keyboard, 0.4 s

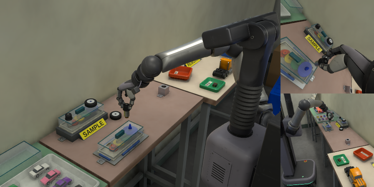R -43 577 941, 0 100 0, -81 0 59, 16, tips 13 24 104, 21 51 105, 6 53 105, -9 37 46. Base. Camera 712, 1 49 87, 100 -1 0

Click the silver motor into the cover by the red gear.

> a37 f6 s75 x15 thumb 1 1 -1
